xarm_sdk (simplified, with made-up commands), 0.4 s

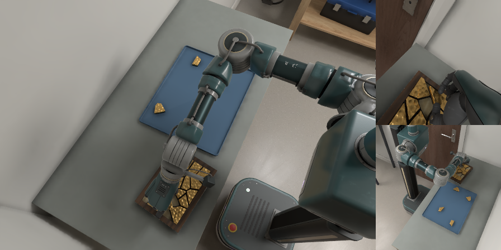R 411 222 911, 0 -1 -100, 9 100 -1, 11, tips 17 28 107, 18 64 108, 6 45 63, -10 42 56, -22 41 51. Base. Camera 299 309 1759, 19 -38 -91, -89 -45 0
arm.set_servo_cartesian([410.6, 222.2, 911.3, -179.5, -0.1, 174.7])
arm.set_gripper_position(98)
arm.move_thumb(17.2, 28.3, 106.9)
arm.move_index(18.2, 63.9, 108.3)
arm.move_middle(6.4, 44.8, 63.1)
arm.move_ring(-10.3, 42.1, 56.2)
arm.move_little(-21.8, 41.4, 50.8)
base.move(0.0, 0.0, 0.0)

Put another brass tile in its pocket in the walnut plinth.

arm.set_servo_cartesian([406.8, 249.1, 905.7, -179.8, -0.2, 182.1])
arm.set_gripper_position(0)
arm.move_thumb(18.2, 35.1, 103.2)
arm.move_index(19.2, 55.4, 104.4)
arm.move_middle(6.4, 44.9, 63.1)
arm.move_ring(-10.5, 42.3, 56.0)
arm.move_little(-21.3, 41.0, 51.1)
